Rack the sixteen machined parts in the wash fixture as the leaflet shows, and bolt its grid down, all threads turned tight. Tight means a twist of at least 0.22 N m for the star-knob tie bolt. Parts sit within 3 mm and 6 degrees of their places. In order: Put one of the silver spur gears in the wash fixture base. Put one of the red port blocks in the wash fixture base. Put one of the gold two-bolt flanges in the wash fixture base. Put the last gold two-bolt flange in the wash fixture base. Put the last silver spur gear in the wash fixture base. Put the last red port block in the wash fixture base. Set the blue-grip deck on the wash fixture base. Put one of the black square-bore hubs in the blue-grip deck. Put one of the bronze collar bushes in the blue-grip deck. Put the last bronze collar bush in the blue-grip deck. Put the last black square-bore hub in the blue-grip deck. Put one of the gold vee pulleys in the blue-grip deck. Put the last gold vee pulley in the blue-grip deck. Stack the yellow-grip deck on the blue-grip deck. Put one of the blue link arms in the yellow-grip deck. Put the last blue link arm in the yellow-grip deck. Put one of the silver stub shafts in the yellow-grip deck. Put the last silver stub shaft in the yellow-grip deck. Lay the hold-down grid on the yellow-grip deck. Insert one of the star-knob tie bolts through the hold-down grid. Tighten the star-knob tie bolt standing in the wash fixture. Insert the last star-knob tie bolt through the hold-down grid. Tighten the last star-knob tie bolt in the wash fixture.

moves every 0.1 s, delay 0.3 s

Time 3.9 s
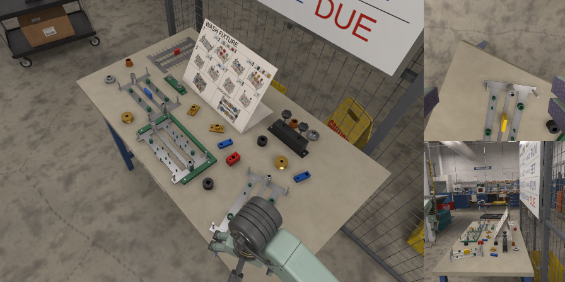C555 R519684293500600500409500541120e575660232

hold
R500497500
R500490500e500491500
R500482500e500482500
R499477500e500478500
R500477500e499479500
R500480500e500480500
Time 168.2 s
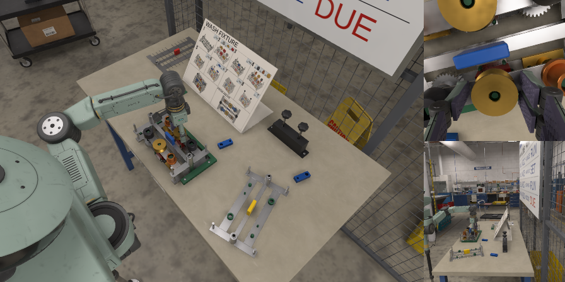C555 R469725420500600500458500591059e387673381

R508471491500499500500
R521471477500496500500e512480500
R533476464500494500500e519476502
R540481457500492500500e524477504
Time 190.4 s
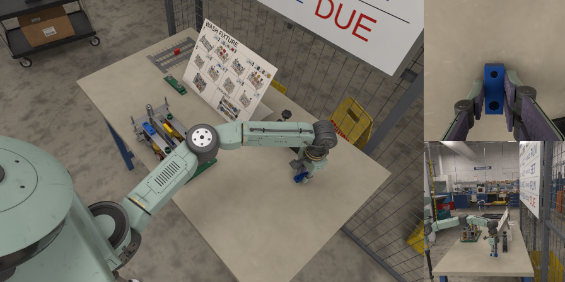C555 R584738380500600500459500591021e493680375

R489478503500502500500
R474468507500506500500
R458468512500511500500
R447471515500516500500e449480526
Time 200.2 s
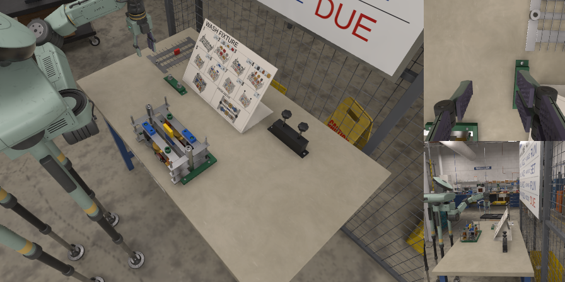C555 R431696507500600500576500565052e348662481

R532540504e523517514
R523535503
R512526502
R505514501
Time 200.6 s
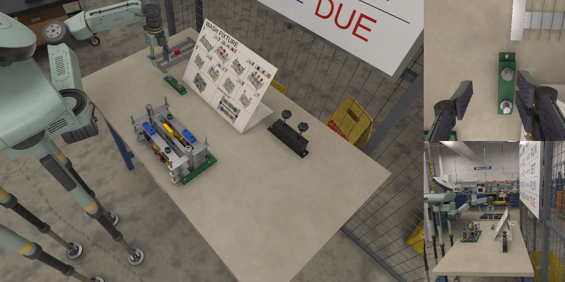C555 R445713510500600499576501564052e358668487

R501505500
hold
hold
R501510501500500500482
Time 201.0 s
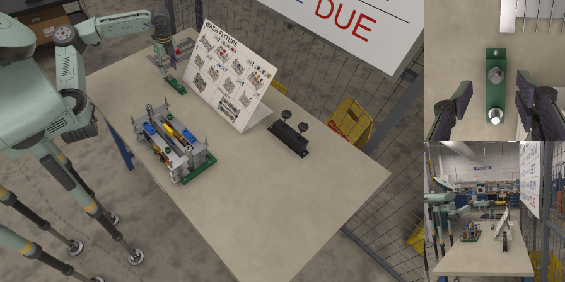C555 R450723511500600500576500564052e363673491

R502521501
R501523500e500509502
R500519500e499506501
R500510500e498503500
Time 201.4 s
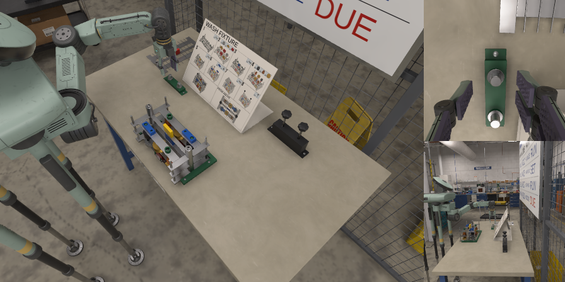C555 R450726511500600500576500564051e362674491

hold
hold
hold
R500500500500500500473
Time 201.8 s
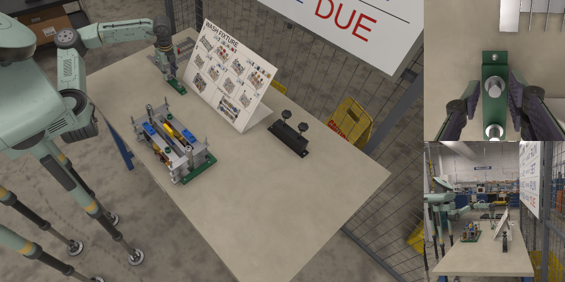C555 R450733511500600500576500564034e362677492

hold
hold
hold
hold
hold
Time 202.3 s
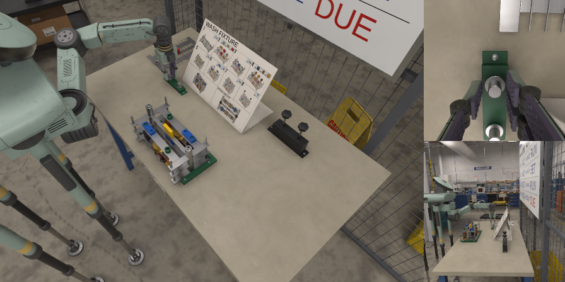C555 R450732511500600500576500564025e362677492

hold
hold
R500492499
R500476496
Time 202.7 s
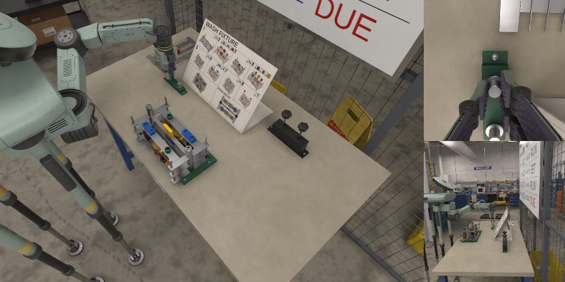C555 R450732511500600500576500564014e362677492

R501465483
R504462463e502477494
R506463449e503472492
R506467444e505476493
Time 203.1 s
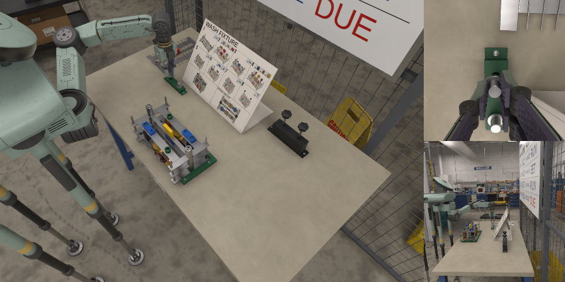C555 R451726509501600500576500565014e362675491

R507468441e508477493
R507468440e512476493
R507469441e516480495
R507469441e523490500
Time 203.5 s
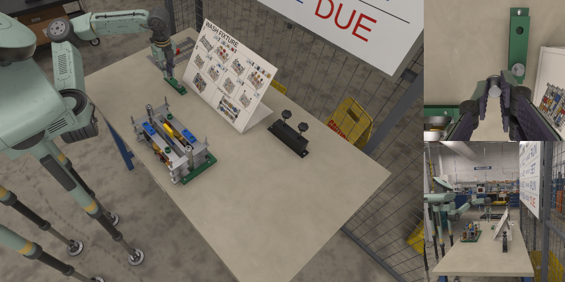C555 R453710487501600501576499564014e363665488

R507471441
R507473440e533490499
R507484439e538495501
R507504442e541504504
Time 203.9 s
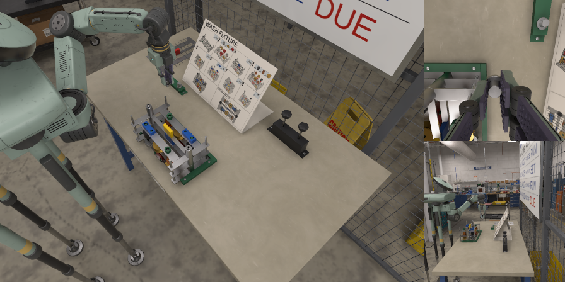C555 R456696461501600501576499564014e370657486

R505521456
R503530475
R501525490499500500500
R501513497
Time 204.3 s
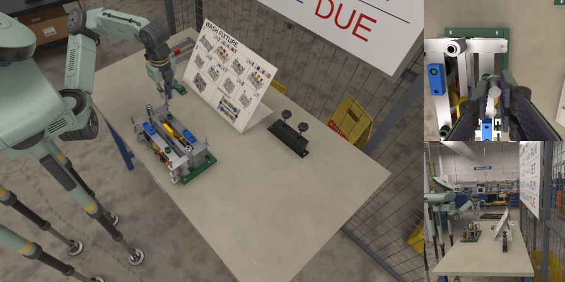C555 R459693436500600501577499564014e385654486

hold
hold
hold
R499500502497500497500
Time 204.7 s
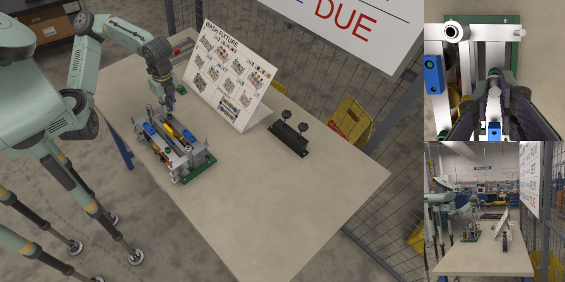C555 R459701431500600500576500564014e390656487

R498500503494500495500
R497499504493500494500
R497499503493500495500
R498500501495500497500
hold
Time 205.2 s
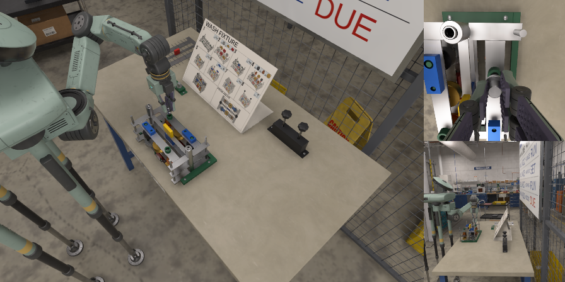C555 R459701432504600496577500564014e387660489

R501499500
hold
hold
hold
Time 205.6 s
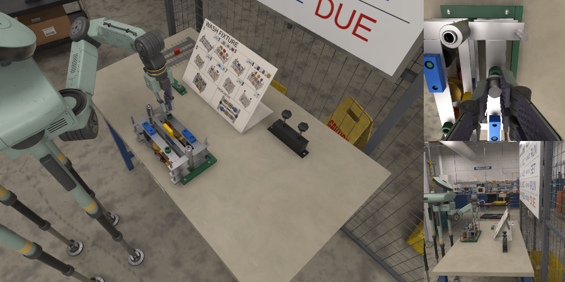C555 R458701433509599488577500564014e382666491

R500501500
R499504500
R499505500e497499499
R500505500
R500505500
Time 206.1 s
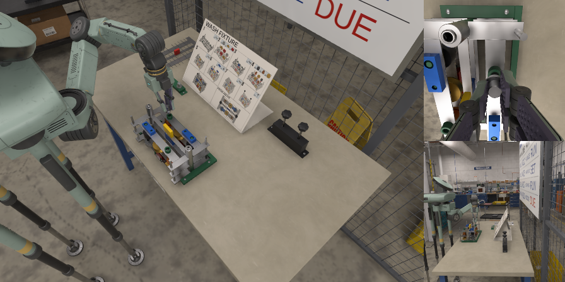C555 R458701433509599489577500564014e383665491

R500506500
R500506500
R500505500
hold
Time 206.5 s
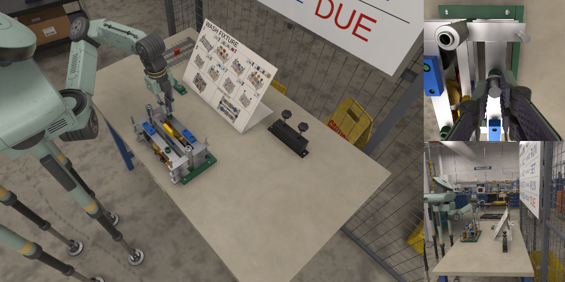C555 R458704433509599489577500564014e382666491

R499501500
hold
hold
R499500501500500500538
hold
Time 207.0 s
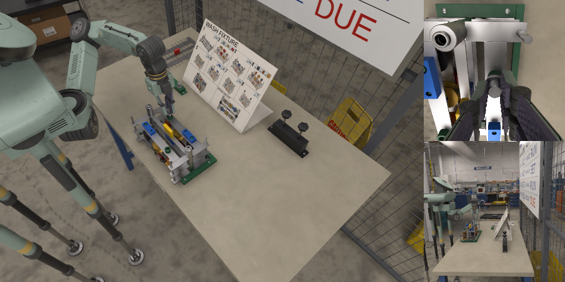C555 R458706433509599489577500564014e382667492

hold
hold
hold
hold
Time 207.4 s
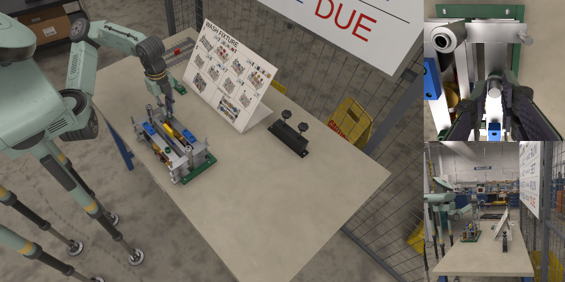C555 R458706433510599488576500564021e381667492

hold
hold
R500496500
R500485503
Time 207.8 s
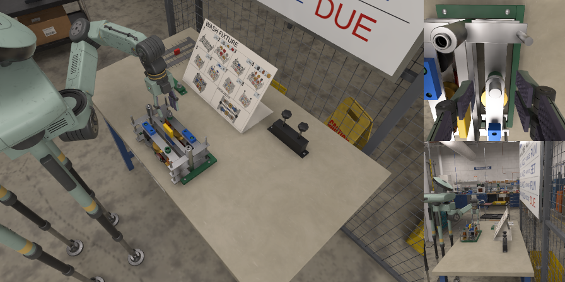C555 R458706433509599489576500564052e381667492

R501477512501500501500
R502481532e492499499
R503489550502500501500e486505501
R503498560503500502500e487509502
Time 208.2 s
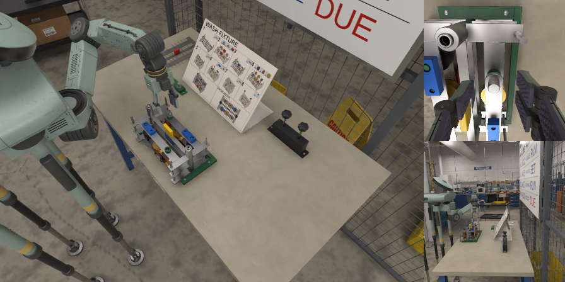C555 R458701434509599489577500564052e381666491

R503505560503500503500e488505500
R504512561504500503500e486496497
R503517559504500502500e490498498
R503522557504500502500e496508502
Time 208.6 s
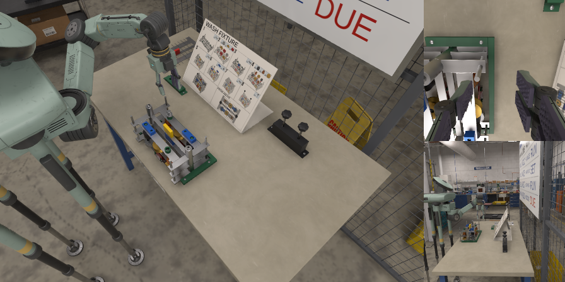C555 R459698456507599491577500564052e377668492

R503528556504500502500e498514504
R503534550504500502500
R502536541504500502500
R502534525
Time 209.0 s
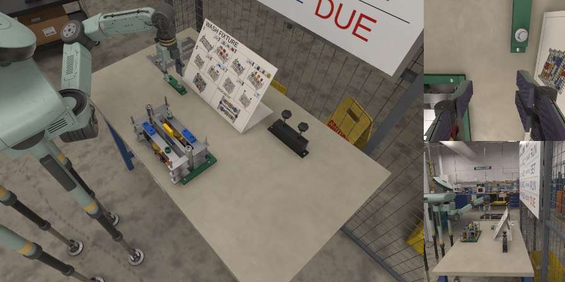C555 R461706482503600496577501564052e373669492

R501529512
R501515503502500500500
R500504500
hold
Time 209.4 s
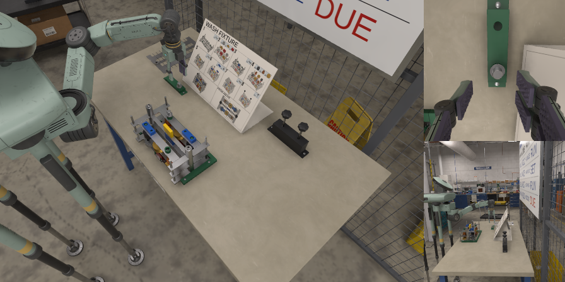C555 R461720497500600499577501564052e373677494

R500500500
R501503500500500500482e501499500
R501513500e498502500
R501521500
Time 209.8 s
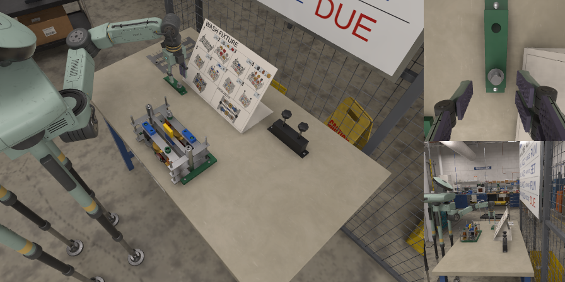C555 R461723497500600500576500564052e373679494

R501522500
R500518499
R500509500
R500502500
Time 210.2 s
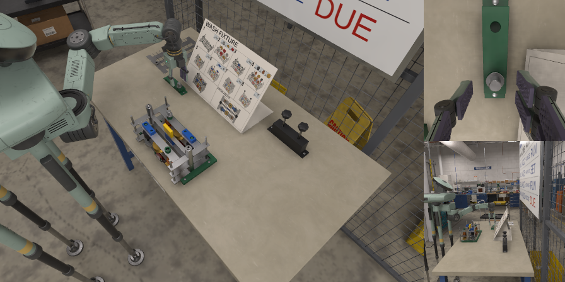C555 R462729497500600500576500564051e373681494

hold
hold
hold
hold
R500500500500500500473
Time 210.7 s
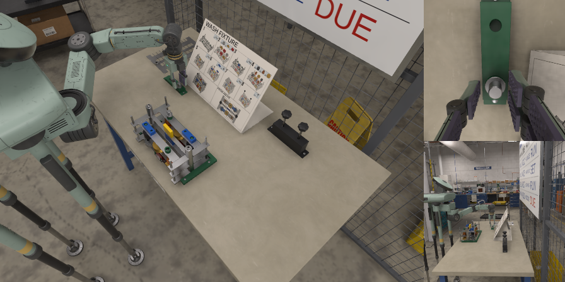C555 R462732497500600500576500564034e372684495

hold
hold
hold
hold
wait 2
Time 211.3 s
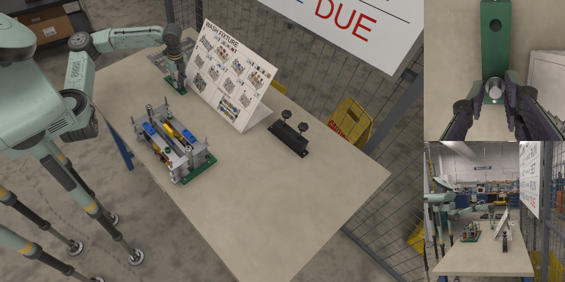C555 R462732497500600500576500564020e372684495

hold
R500495499
R500482498
R500470491e503484498
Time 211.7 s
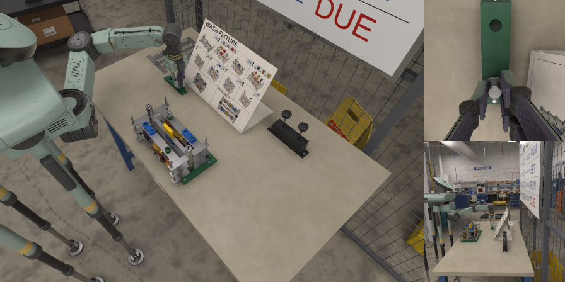C555 R462732497500600500576500564014e372684495

R500463473e503477496
R500463458e504476495
R500465450e507477495
R499468447e510478495
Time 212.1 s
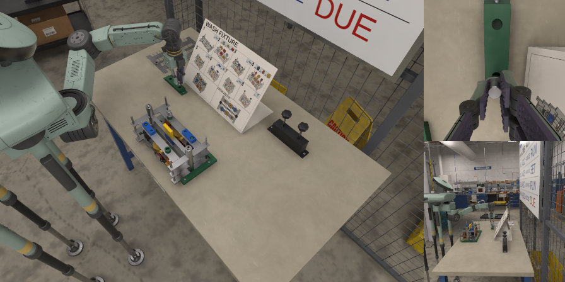C555 R462725495500600500576500564014e373680494

R499470447e512477494
R500469445e515476493
R500471444e517475492
R500474443e519475490
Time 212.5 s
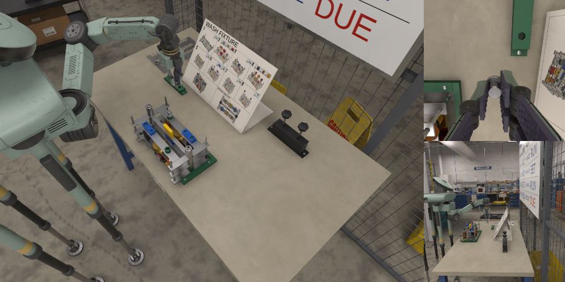C555 R462710475500600501576499564014e375670492

R500479441e522475489
R500485439e532487493
R500491437e540494495
R500497437e547499493
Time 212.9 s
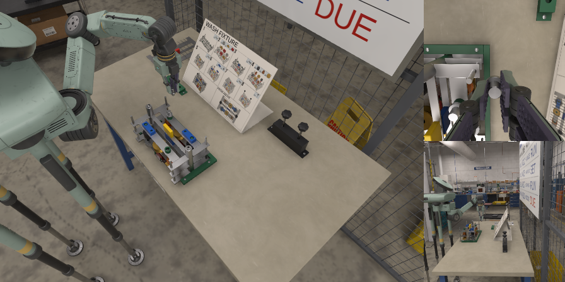C555 R461697450500600501577499564014e383658488

R500499437e552500490
R500501437e557503486
R500506439e558504481
R500513447e553509481
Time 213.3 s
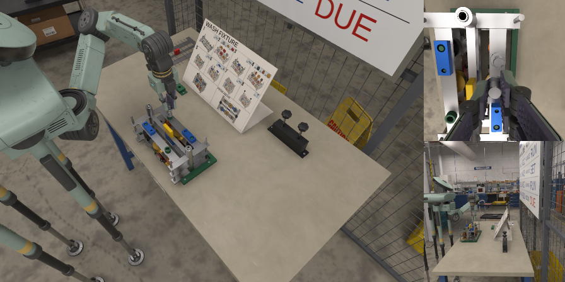C555 R461693423500600501576499564014e399654484

R500520464e539514488
R501521481
R501512493
R500504498
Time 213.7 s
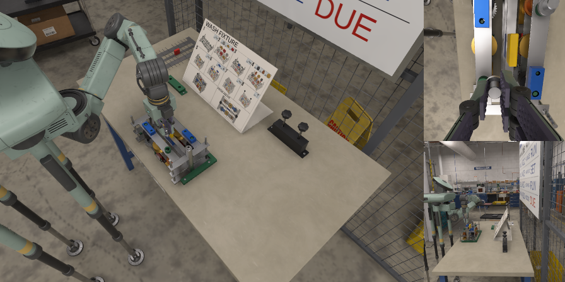C555 R461696398500600501577499564014e423655477

hold
hold
hold
R499502500
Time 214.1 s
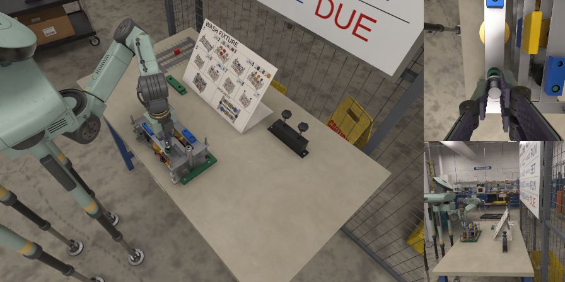C555 R461701393500600500577500564014e429658475

R499505501
R499506501
R500505500
R500505500
R500505500
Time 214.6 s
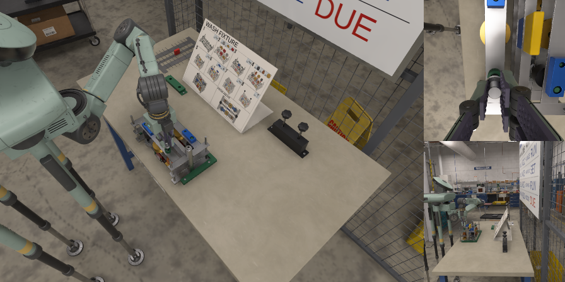C555 R461702393500600500576500564014e429658476

R500505500
R500505500
R500506500
R500505500
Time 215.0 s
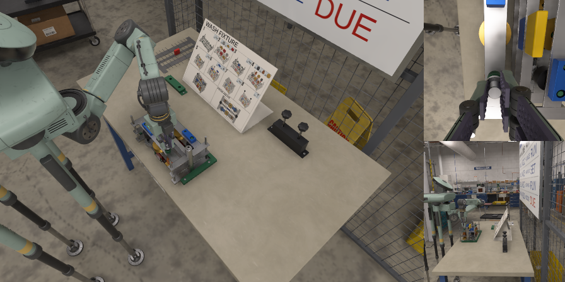C555 R461705393500600500576500564014e429659476

hold
hold
R500501500500500500533
hold
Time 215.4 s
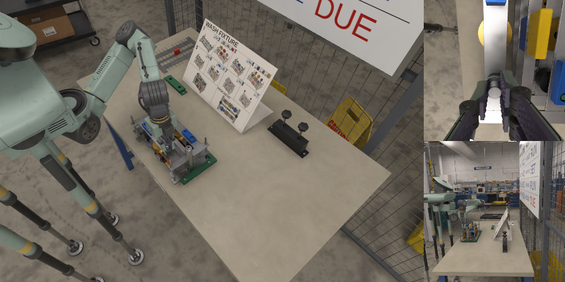C555 R461707393500600500576500564014e429660476

hold
hold
hold
hold
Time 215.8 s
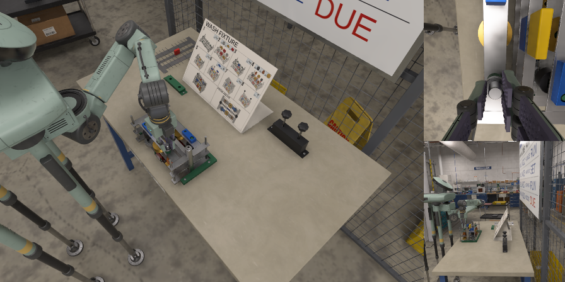C555 R461708393500600500576500564021e429660476

hold
hold
R500495501
R500482505
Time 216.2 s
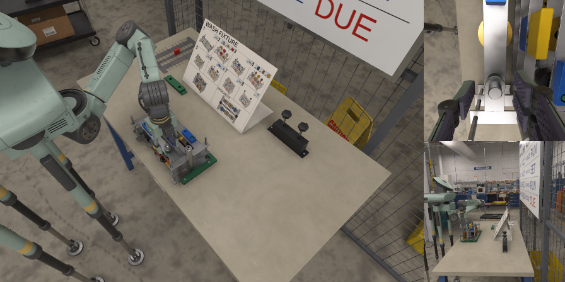C555 R461708393500600500576500564047e429660476

R499474516500498500500
R499478537500493500500
R498485557500489500500e456512527
R497490569500486500500e444512527
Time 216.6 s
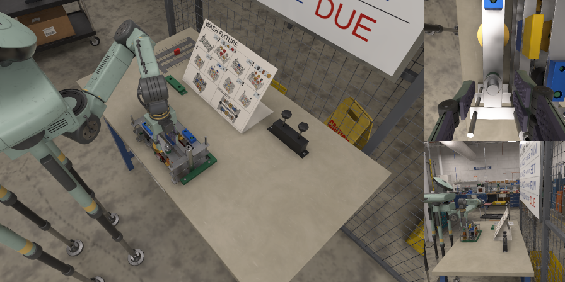C555 R461702395500600500576500565047e428660476

R497493564500486500500e440501519
R498497533e465493506
R500499509501498501500
hold
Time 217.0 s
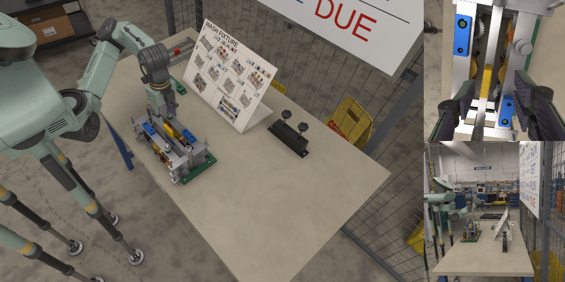C555 R460696420501600499564500577047e410664487

hold
R499500517500497500505
R499500536500493500500e474508507
R498501552500489500500e458500504
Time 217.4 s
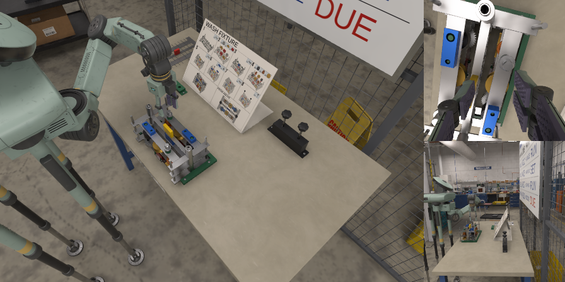C555 R460695425500600500561500580047e401662488

R498500560501487500500e457500503
R497501566501485500500e462506503
R498503565500483500500e464497497
R498506565501481500500e468494495
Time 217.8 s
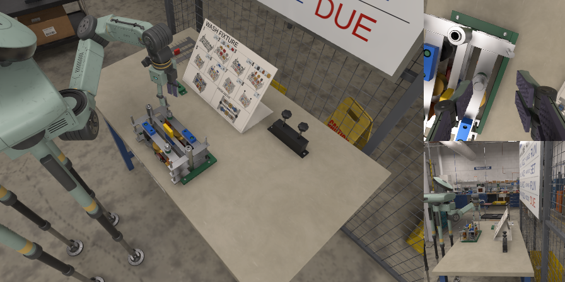C555 R459696443500600499550501587052e390664490

R497508565501481500500e478501498
R498512565501481500500e486507501
R498514564501480500500e491507501
R498515563501479500500e495507502
